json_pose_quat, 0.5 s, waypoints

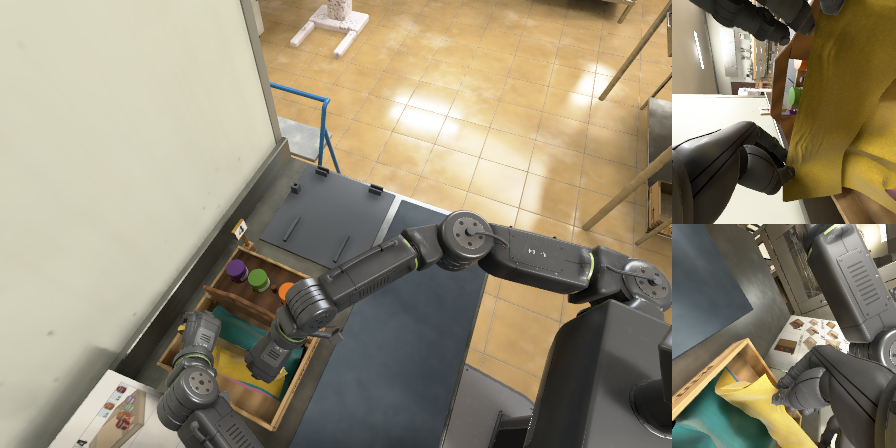R 593 214 139, 39 5 -92, -3 100 4, 0, tips 12 35 105, 16 45 106, 4 44 108, -11 38 103, -23 40 92. L 756 233 138, 68 6 -73, -15 99 -5, 0, tips 14 -37 102, 17 -48 105, 4 -48 104, -10 -43 102, -24 -45 92. Base. Camera 391 239 857, 29 -44 -85, -86 -51 -3
{"right": {"position": [0.593, 0.214, 0.139], "rotation": [0.201, -0.012, 0.979, 0.024], "gripper": 0.000, "thumb": [0.012, 0.035, 0.105], "index": [0.016, 0.045, 0.106], "middle": [0.004, 0.044, 0.108], "ring": [-0.011, 0.038, 0.103], "little": [-0.023, 0.040, 0.092]}, "left": {"position": [0.756, 0.233, 0.138], "rotation": [0.370, -0.079, 0.926, 0.003], "gripper": 0.000, "thumb": [0.014, -0.037, 0.102], "index": [0.017, -0.048, 0.105], "middle": [0.004, -0.048, 0.104], "ring": [-0.010, -0.043, 0.102], "little": [-0.024, -0.045, 0.092]}, "base": [0.000, 0.000, 0.000]}

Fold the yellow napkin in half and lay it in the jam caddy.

{"right": {"position": [0.593, 0.199, 0.124], "rotation": [0.209, -0.019, 0.978, -0.008], "thumb": [0.015, 0.057, 0.096], "index": [0.016, 0.030, 0.100], "middle": [0.004, 0.034, 0.103]}, "left": {"position": [0.758, 0.221, 0.122], "rotation": [0.363, -0.086, 0.928, -0.017], "thumb": [0.015, -0.048, 0.097], "index": [0.017, -0.038, 0.101], "middle": [0.003, -0.046, 0.103], "ring": [-0.010, -0.044, 0.102]}}
